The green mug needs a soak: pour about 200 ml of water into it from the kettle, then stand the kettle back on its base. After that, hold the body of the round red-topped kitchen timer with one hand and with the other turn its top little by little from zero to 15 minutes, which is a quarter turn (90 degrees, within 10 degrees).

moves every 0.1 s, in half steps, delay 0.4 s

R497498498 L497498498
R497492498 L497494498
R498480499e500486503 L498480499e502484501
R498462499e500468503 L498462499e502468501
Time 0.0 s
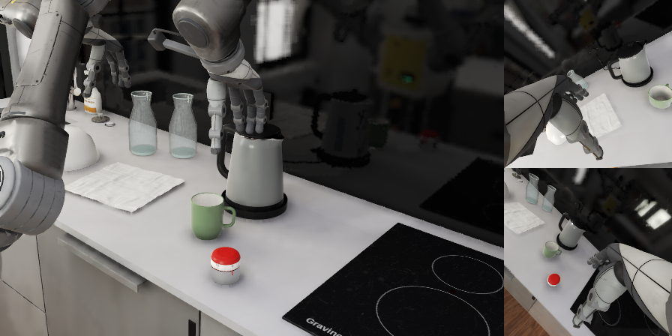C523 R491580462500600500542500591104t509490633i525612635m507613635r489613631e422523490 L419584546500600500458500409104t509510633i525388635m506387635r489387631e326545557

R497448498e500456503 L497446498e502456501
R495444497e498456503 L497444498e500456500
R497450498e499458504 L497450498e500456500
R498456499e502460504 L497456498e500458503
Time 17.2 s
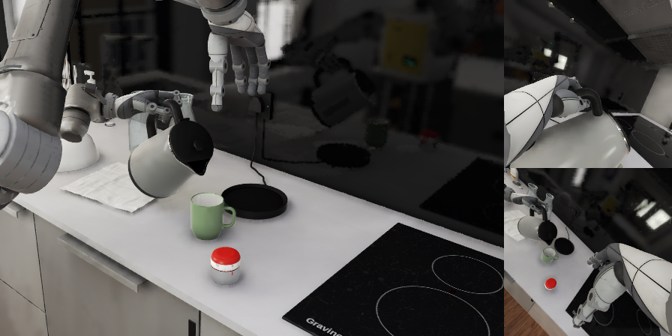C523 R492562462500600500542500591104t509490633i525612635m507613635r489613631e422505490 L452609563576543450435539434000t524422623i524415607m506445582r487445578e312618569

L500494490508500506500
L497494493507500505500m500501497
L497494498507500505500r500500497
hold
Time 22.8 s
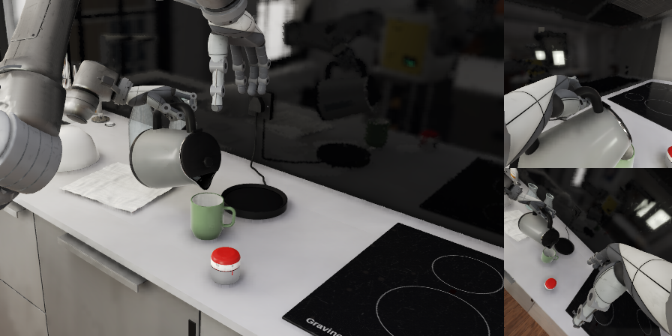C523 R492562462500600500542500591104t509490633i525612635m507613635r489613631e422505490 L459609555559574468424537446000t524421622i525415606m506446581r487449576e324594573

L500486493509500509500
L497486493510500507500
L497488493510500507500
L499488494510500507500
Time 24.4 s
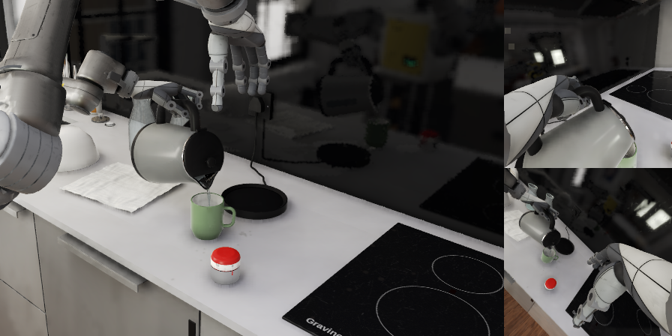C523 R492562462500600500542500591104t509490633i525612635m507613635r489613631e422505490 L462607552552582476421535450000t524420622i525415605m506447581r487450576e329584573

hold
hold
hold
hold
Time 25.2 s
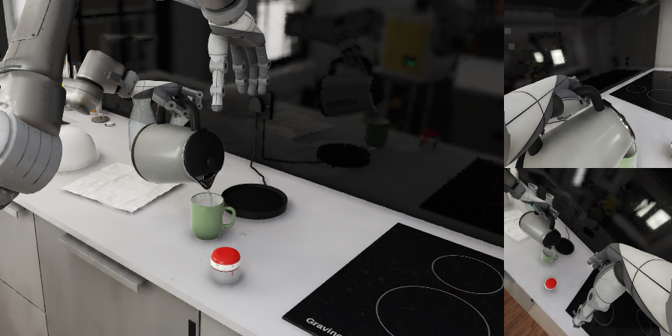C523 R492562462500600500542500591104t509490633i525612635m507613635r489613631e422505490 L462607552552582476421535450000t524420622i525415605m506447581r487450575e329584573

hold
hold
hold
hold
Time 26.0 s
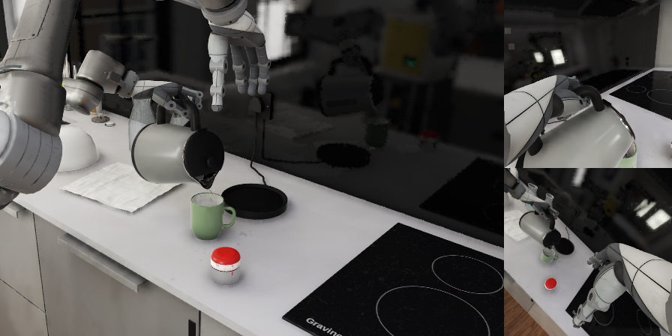C523 R492562462500600500542500591104t509490633i525612635m507613635r489613631e422505490 L462607552552582476421535450000t524420622i525415605m506447581r487450575e329584573

L495490497507500505500
Li500506498e500480500
L495492497507500505500
L494492498508500506500
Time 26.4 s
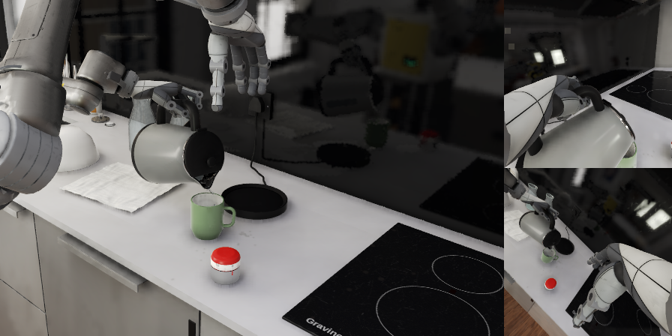C523 R492562462500600500542500591104t509490633i525612635m507613635r489613631e422505490 L462607552552582476421535450000t524420622i525415605m506447581r487450575e329584573

L495490497508500506500e506480499
L495490497507500507500e506472499
L495492497509500509500e506470499
L495490497510500507500e503470500
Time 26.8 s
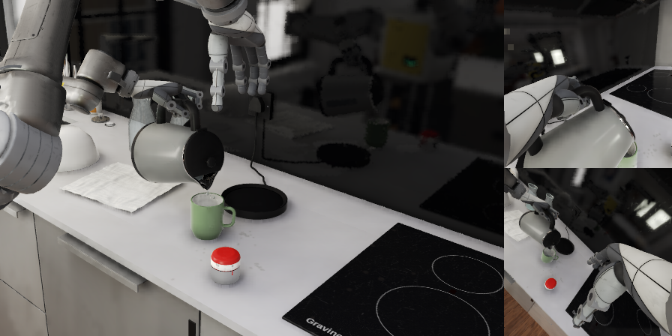C523 R492562462500600500542500591104t509490633i525612635m507613635r489613631e422505490 L462607552551583477421535450000t524420622i525416604m506447581r487450575e329583573

L493492495510500507500e503476500
L495488497508500506500e503478500
L495490497508500506500e503478500
L495492497507500507500e507476497
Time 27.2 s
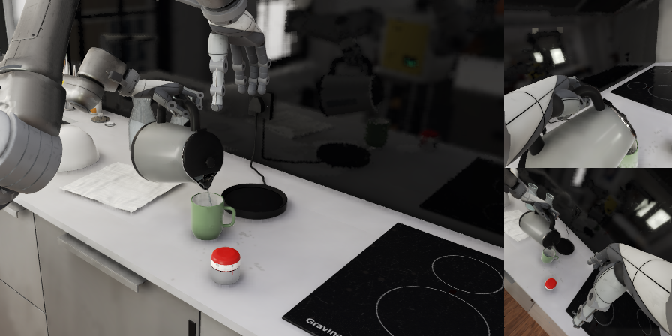C523 R492562462500600500542500591104t509490633i525612635m507613635r489613631e422505490 L462607552548585479420534451000t524420622i525416604m506447581r487450575e330580573

L495490497509500509500e510476497
L495490497e507478497
L495490497508500506500e507480497
L495492497e500484500
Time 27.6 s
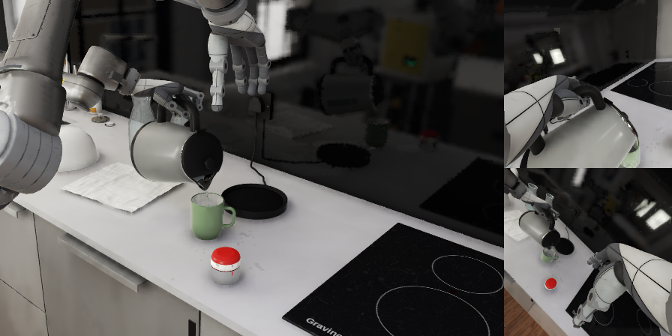C523 R492562462500600500542500591104t509490633i525612635m507613635r489613631e422505490 L461608552547587482419533452000t524420622i525416604m506447581r487450576e331579572

L495490497r499499496e500484500
Le504484498
Le504484498
Le501484498
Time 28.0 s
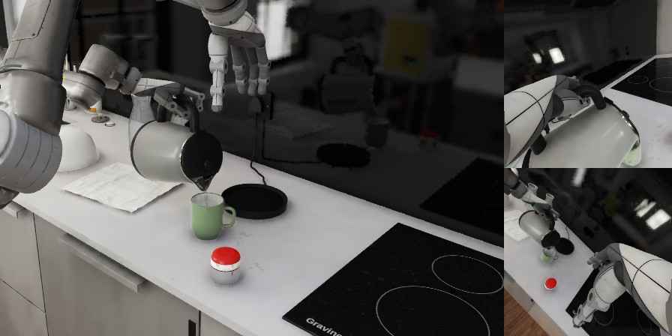C523 R492562462500600500542500591104t509490633i525612635m507613635r489613631e422505490 L461608552544588483418532453000t524420622i525415604m506447581r487450576e332577572

Lm500500497e500488500
Le500490500
Le504486498
Le504486498
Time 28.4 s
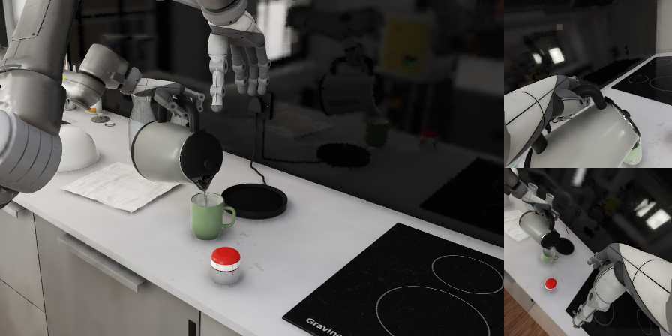C523 R492562462500600500542500591104t509490633i525612635m507613635r489613631e422505490 L461608552544588484418532453000t524420622i525415604m506447580r487451576e332577572

Le500488500
Le500490500
Le504488498
Le504486498
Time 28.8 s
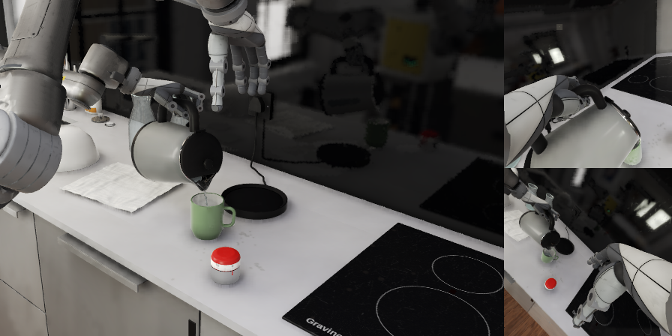C523 R492562462500600500542500591104t509490633i525612635m507613635r489613631e422505490 L461608552544588484418532453000t524420622i525415604m506447580r487451576e332577572

Le500488500
Le500488500
Le504486498
Le504486498
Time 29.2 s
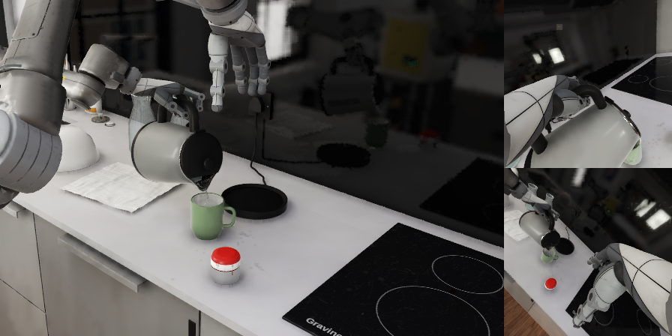C523 R492562462500600500542500591104t509490633i525612635m507613635r489613631e422505490 L461608551544588484418532453000t524420622i525415604m506447580r487451576e332577572

Le500488500
Le500488500
Le504486498
Le504488498
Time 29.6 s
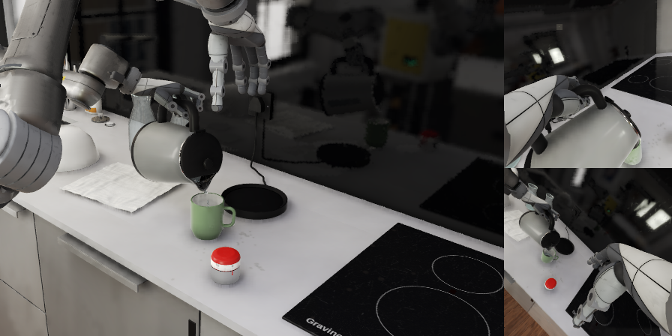C523 R492562462500600500542500591104t509490633i525612635m507613635r489613631e422505490 L461608551544588484418532453000t524420622i525415604m506447580r487451576e332577572

Le500490500
Le500488500
Le504486498
Le504486498
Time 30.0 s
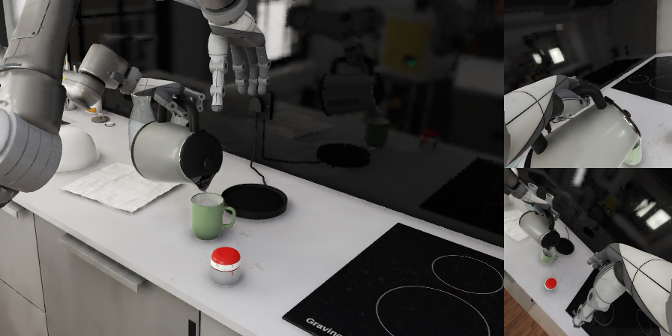C523 R492562462500600500542500591104t509490633i525612635m507613635r489613631e422505490 L461608552544588484418532453000t524420622i525415604m506447580r487451576e332577572

Le501484498
Le500488500
Le500490500
Le504488498
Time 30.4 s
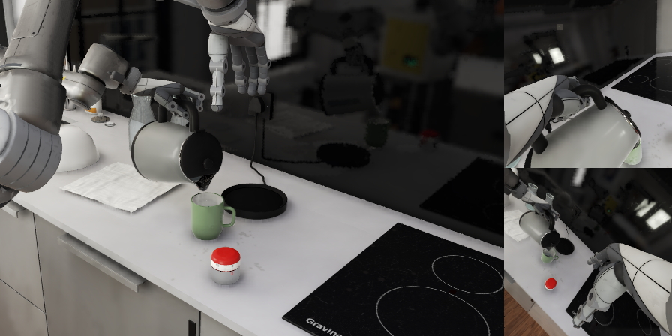C523 R492562462500600500542500591104t509490633i525612635m507613635r489613631e422505490 L461608551544588484418532453000t524420622i525415604m506447580r487451576e332577572

Le501486498
Le500488500
Le500488500
Le504488498
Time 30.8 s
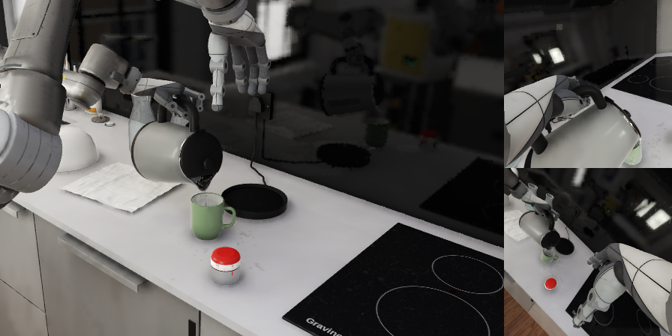C523 R492562462500600500542500591104t509490633i525612635m507613635r489613631e422505490 L461607552544588484418532453000t524420622i525415604m506447580r487451576e332577572

Le504488498
Le504486498
Le504484498
L496492499505500503500e500488500
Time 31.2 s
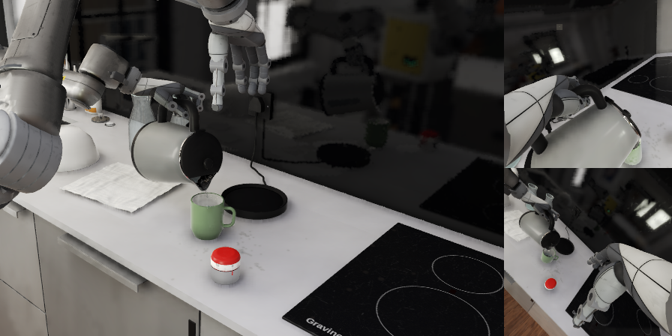C523 R492562462500600500542500591104t509490633i525612635m507613635r489613631e422505490 L461607552544588484418532453000t524420622i525415604m506447580r487451576e332577572

L496490499507500505500e500484500
L496492499e504482498
L497492500507500505500e504480498
L497492500508500506500e504480498
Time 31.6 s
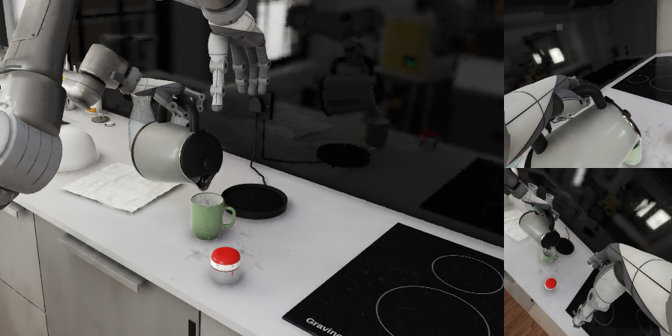C523 R492562462500600500542500591104t509490633i525612635m507613635r489613631e422505490 L461608552544588484418532453000t524420622i525415604m506447580r487451576e332576572

L497490500508500506500e504478498
L497492500508500506500m500500497r500499495e508478496
L496492502508500506500e508480496
L496492502508500506500e508480496
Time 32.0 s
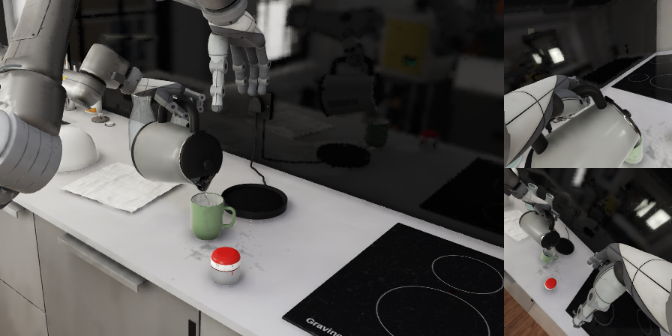C523 R492562462500600500542500591104t509490633i525612635m507613635r489613631e422505490 L462608552543589485417532454000t524420622i525415604m506447580r487451576e333575572

L496490502508500506500e508478496
L497492500508500506500m500500497e508480496
L497492500508500506500e508482496
Le505480496
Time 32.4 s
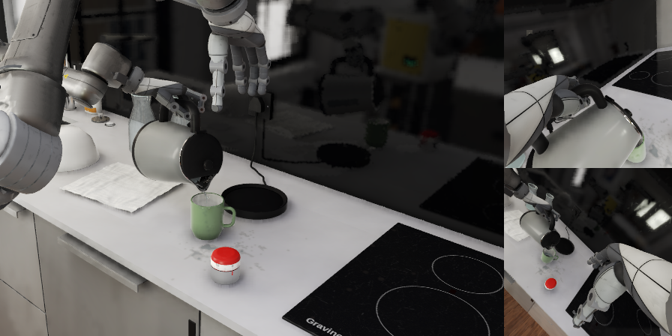C523 R492562462500600500542500591104t509490633i525612635m507613635r489613631e422505490 L462608553540591488417531455000t525420622i525415604m506447580r487451575e334573571

L497490500507500505500e508482496
Lm500500497e504488498
Le504490498
Le501488498
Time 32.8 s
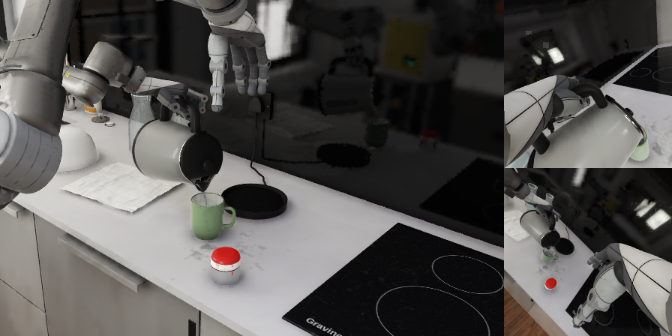C523 R492562462500600500542500591104t509490633i525612635m507613635r489613631e422505490 L462609554539592490416531455000t525420622i525415604m506448579r487452575e335572571

Le501488498
Le501488498
Le501488498
Le501488498
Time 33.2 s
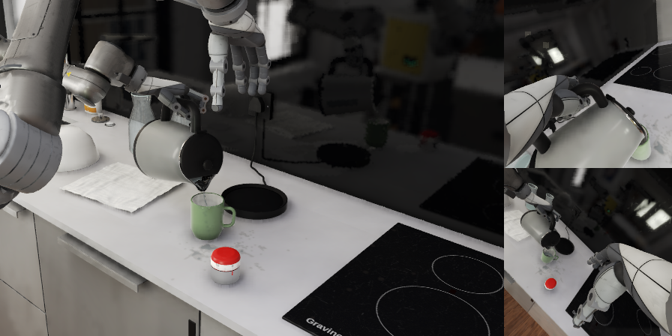C523 R492562462500600500542500591104t509490633i525612635m507613635r489613631e422505490 L462609554538592491416530456000t525420622i525415604m506448579r487452575e335571571

Lm500500497e501488498
Le501488498
Le501488498
Le501490498
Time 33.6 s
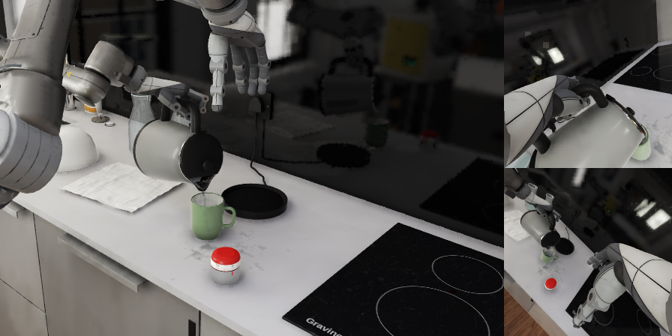C523 R492562462500600500542500591104t509490633i525612635m507613635r489613631e422505490 L462609554538592491416530456000t525420622i525415604m506448579r487452575e335571571

Le501490498
Le501488498
Le501488498
Le501488498
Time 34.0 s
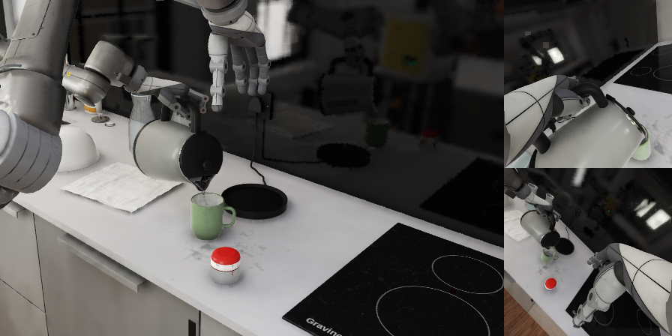C523 R492562462500600500542500591104t509490633i525612635m507613635r489613631e422505490 L462609554538592491416530456000t525420622i525415604m506448579r487452575e335571571

Le501490498
Le501488498
Le501488498
Le501488498
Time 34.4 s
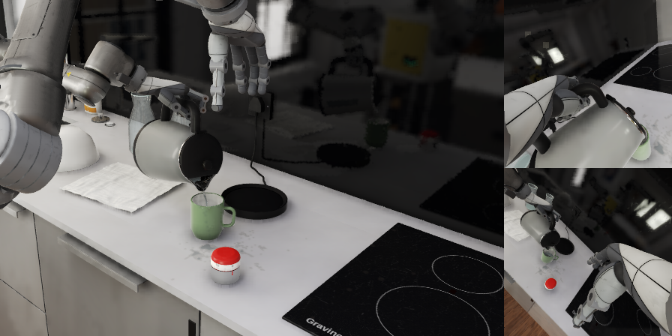C523 R492562462500600500542500591104t509490633i525612635m507613635r489613631e422505490 L462609554538592491416530456000t525420622i525415604m506448579r487452575e335571571

Le501490498
Le501488498
Le504490498
Le504490498
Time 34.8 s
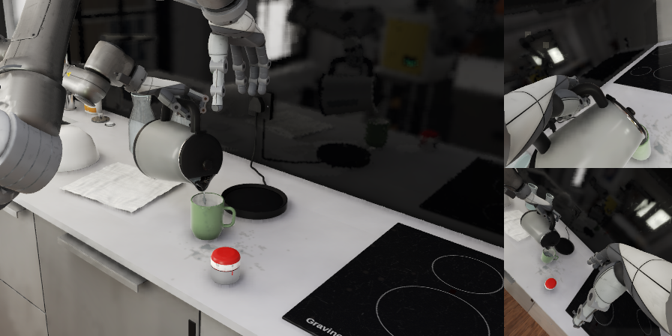C523 R492562462500600500542500591104t509490633i525612635m507613635r489613631e422505490 L462609554538592491416530456000t525420622i525415604m506448579r487452575e335571571

Le501490498
Li500506498e501488498
Le501488498
Le501488498
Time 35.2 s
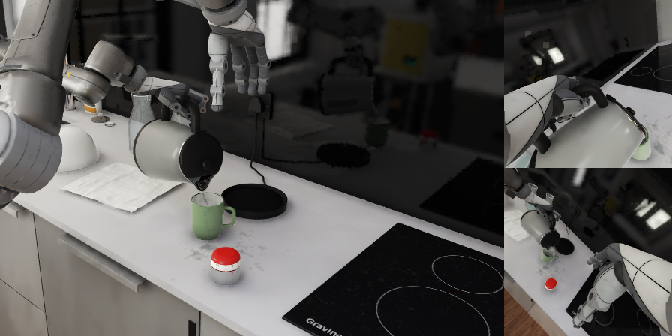C523 R492562462500600500542500591104t509490633i525612635m507613635r489613631e422505490 L462609554538592491416530456000t525420622i525415604m506448579r487452575e335571571

Le501490498
Le501488498
L497490498505500503500e504488498
L497492500e508486496
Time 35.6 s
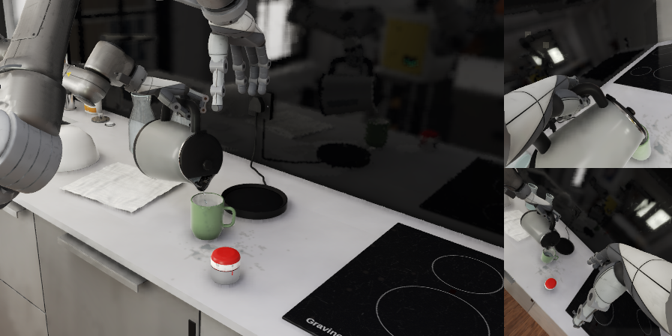C523 R492562462500600500542500591104t509490633i525612635m507613635r489613631e422505490 L462609554538592491416530456000t525420622i525415604m506448579r487452575e335571571

L499492502507500505500e508486496
L499492504507500505500e508484496
L500492503508500506500e508482496
L499494502e505482496
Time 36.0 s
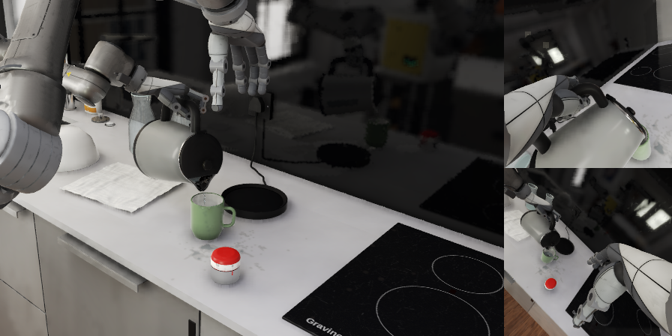C523 R492562462500600500542500591104t509490633i525612635m507613635r489613631e422505490 L463609554538592491416530456000t525420622i525415604m506448579r487452575e335571571

L499494502507500505500e505484496
L498492503507500505500e505486496
Le505486496
L497490500505500503500m499500497e505488496
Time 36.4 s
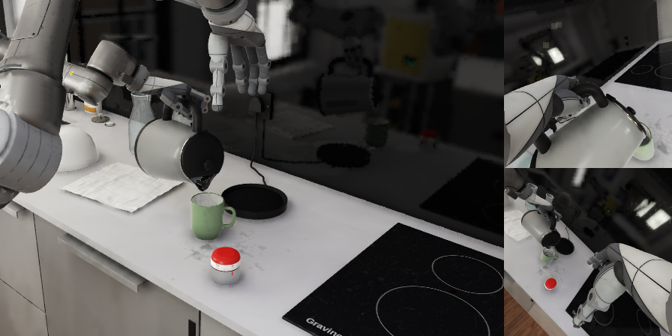C523 R492562462500600500542500591104t509490633i525612635m507613635r489613631e422505490 L463609555536593493415530457000t525420622i525415604m506448579r487452575e337570570

L497490498505500503500e505486496
Le504492498
L495490497m500500497e501490498
Le501490498
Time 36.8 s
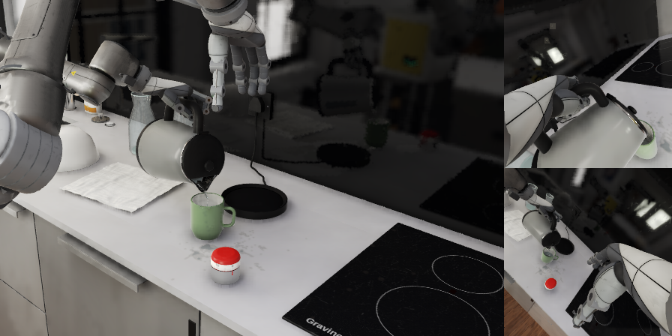C523 R492562462500600500542500591104t509490633i525612635m507613635r489613631e422505490 L464610556535594495415529457000t525419622i525415604m506448579r487452575e337569570

Le501490498
Le501490498
Le501492498
Le501492498
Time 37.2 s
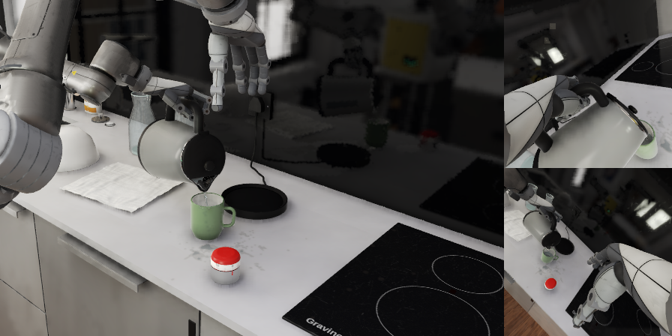C523 R492562462500600500542500591104t509490633i525612635m507613635r489613631e422505490 L464610556534594495414529457000t525419622i525415604m505448578r487452575e338569570

Le502486497
Le501490498
Le501490498
Le501490498
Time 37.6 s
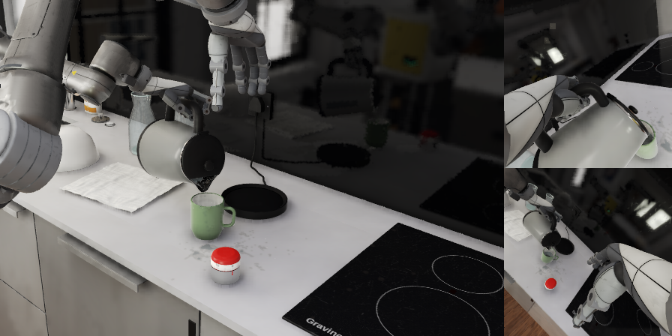C523 R492562462500600500542500591104t509490633i525612635m507613635r489613631e422505490 L464610556534594495414529457000t525419622i525415604m505448578r487452575e338569570

Le501492498
Le501492498
Le502486497
Le501490498
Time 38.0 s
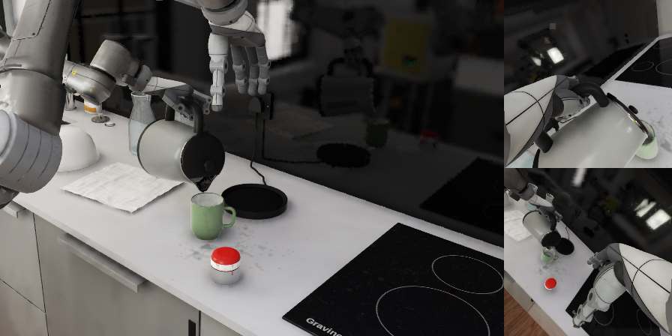C523 R492562462500600500542500591104t509490633i525612635m507613635r489613631e422505490 L464610556534594495414529457000t525419622i525415604m505448578r487452575e338569570

Le501490498
Le501490498
Le501492498
Le501492498
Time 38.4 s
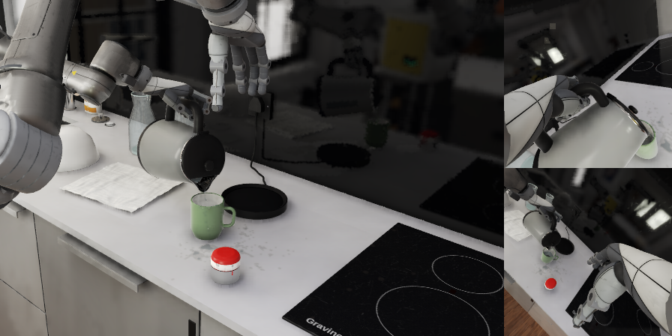C523 R492562462500600500542500591104t509490633i525612635m507613635r489613631e422505490 L464610556534594495414529457000t525419622i525415604m505448578r487452575e337569570

Le502486497
Le501490498
Le501490498
Le501490498
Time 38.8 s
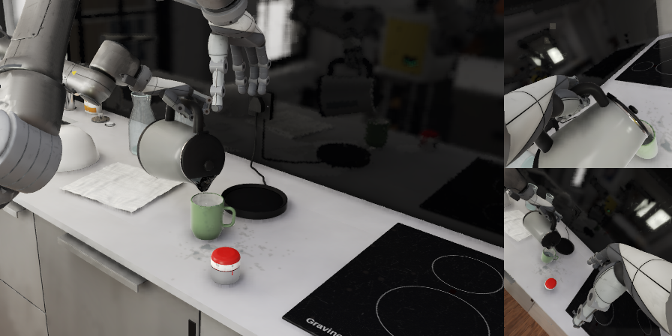C523 R492562462500600500542500591104t509490633i525612635m507613635r489613631e422505490 L464610556534594495414529457000t525419622i525415604m505448578r487452575e337569570

Le501492498
L496490499e501492498
L496490499505500503500e502486497
L496490499507500505500e502484497
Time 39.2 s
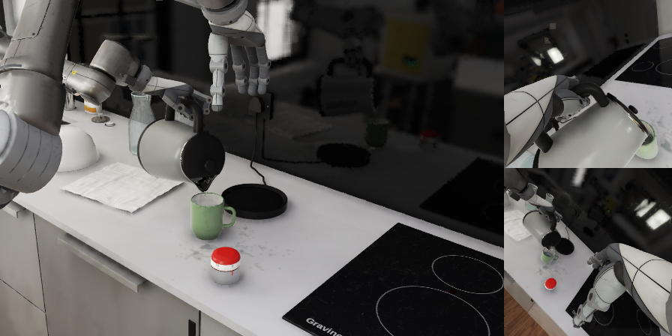C523 R492562462500600500542500591104t509490633i525612635m507613635r489613631e422505490 L464610556534594495414529457000t525419622i525415604m505448578r487452575e338569570

L497488498e506480495
L498490499507500505500e509482494
L498490499507500505500e509482494
L497490500507500505500e505486496
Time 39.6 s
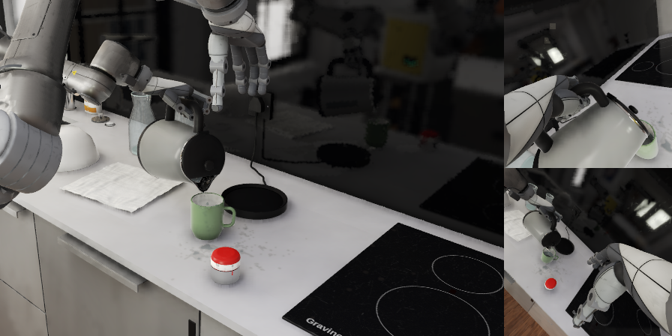C523 R492562462500600500542500591104t509490633i525612635m507613635r489613631e422505490 L464610557534594495414529457000t525419622i525415604m505448578r487452575e338568570

L496490499507500505500e505486496
L496490499507500505500m500500497e505488496
L497490498e505488496
Le505488496
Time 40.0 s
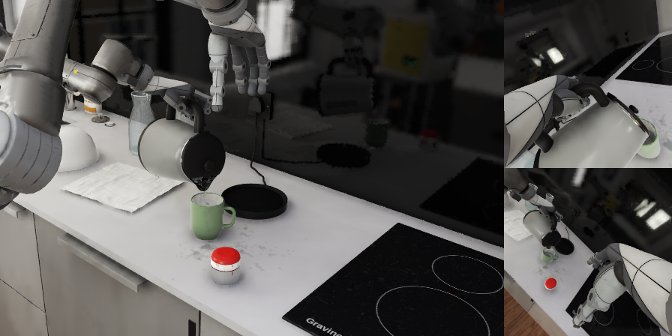C523 R492562462500600500542500591104t509490633i525612635m507613635r489613631e422505490 L465609557533594497414529458000t525419622i525415604m505449578r487452575e339567569

L495490497505500503500e502488497
Le502490497
Lm500500497e502490497
Le502488497
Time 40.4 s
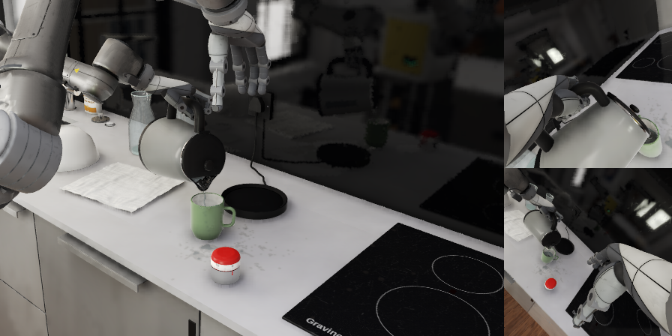C523 R492562462500600500542500591104t509490633i525612635m507613635r489613631e422505490 L465609557532595498413528458000t525419622i525415604m505449578r487452575e339566569

Le501492498
Le501492498
Le504494498
Lm500500497e504494498
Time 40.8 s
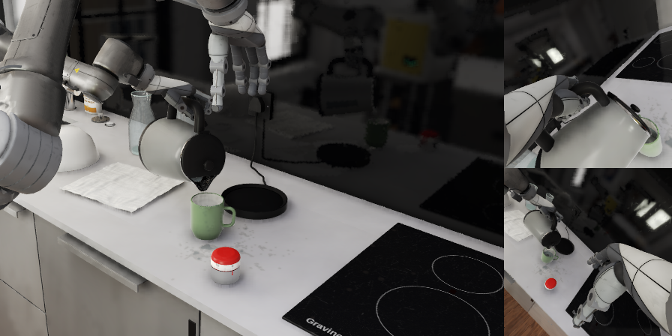C523 R492562462500600500542500591104t509490633i525612635m507613635r489613631e422505490 L465609557531595499413528459000t525419622i525415604m505449578r487452575e339566569

Le502488497
Le502488497
Le502488497
Le501492498
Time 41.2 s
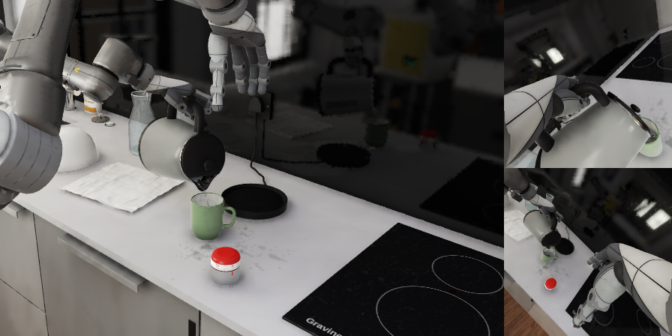C523 R492562462500600500542500591104t509490633i525612635m507613635r489613631e422505490 L465609557531595499413528459000t525419622i525415604m506449578r487452575e339566569

Le504494498
Le504494498
Le505490496
L497490498e502488497
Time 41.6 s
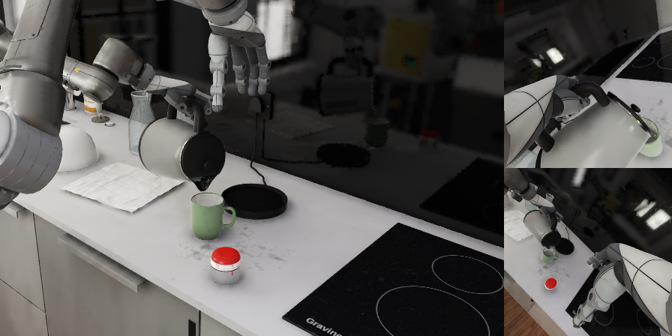C523 R492562462500600500542500591104t509490633i525612635m507613635r489613631e422505490 L465609557531595499413528459000t525419622i525415604m506449578r487452575e339566569

Le502488497
Le504494498
Le501494498
L493494500503500500500e497498500
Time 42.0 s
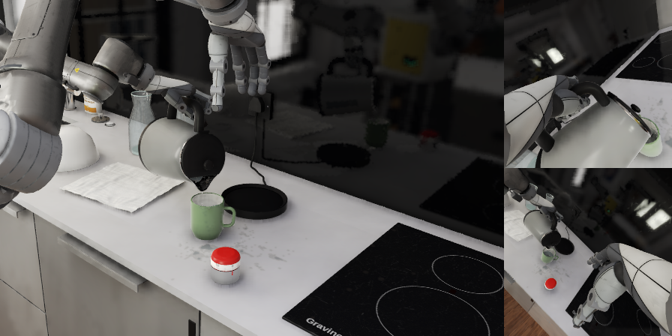C523 R492562462500600500542500591104t509490633i525612635m507613635r489613631e422505490 L465609557531595499413528459000t525419622i525415604m506449578r487452575e340566569

L490496503501500498500e493502503
L487500508493500495500e483512507
L483504513489500492500e475528511
L479508519484500488500e465540514
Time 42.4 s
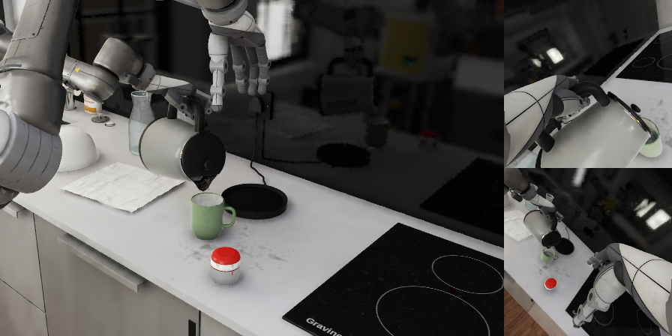C523 R492562462500600500542500591104t509490633i525612635m507613635r489613631e422505490 L465609557531595499413528459000t525419622i525415604m506449578r487452575e339566569

L478508521482500487500r500498495e466544513
L478506521480500486500e462542512
L480504518479500485500m500500497e463538510
Re501502506 L480500518479500485500r500499496e465542507
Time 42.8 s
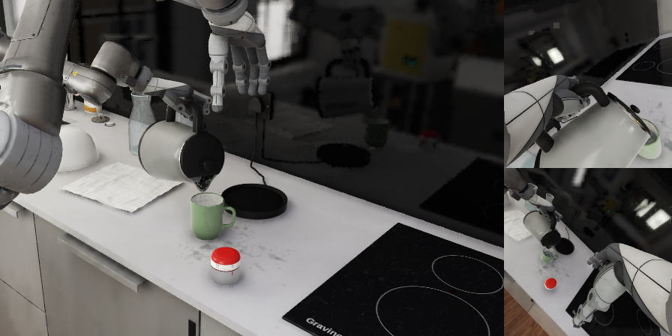C523 R492562462500600500542500591104t509490633i525612635m507613635r489613631e422505490 L464611559536593494415530457000t525419622i525415604m506449578r487452575e336570571

L480502518480500486500r500499496e469542505
L480500520480500486500m500500497e470536503
L480496520479500485500e469528502
L479490522479498485500m500500497r500499496e467524501
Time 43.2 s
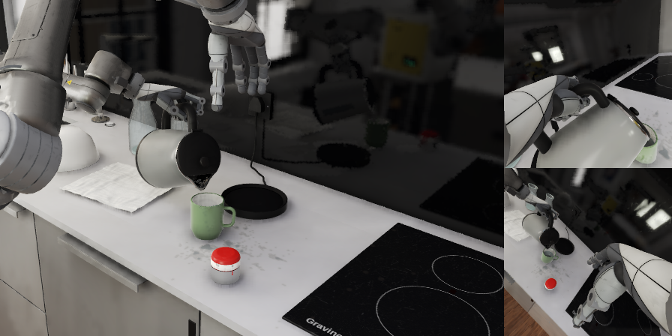C523 R492562462500600500542500591104t509490633i525612635m507613635r489613631e422505490 L460614563547585478419532451000t525420622i525415604m506449577r487452574e326583574

L478486521479500485500e470520501
L479482519480500486500e477510501
L480484518484500488500m500500497r499499496e480508500
L485486514487500491500e487500501
